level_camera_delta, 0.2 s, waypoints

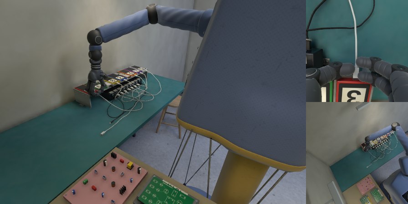R -347 533 1007, -5 100 -7, -49 -9 -87, 3, tips 0 -16 158, 15 7 160, -15 12 159. Base. Camera 629, 3 49 87, 100 -5 0

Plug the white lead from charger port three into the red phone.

R495499503500500500497t500511493i500490494m500491496 B500500500
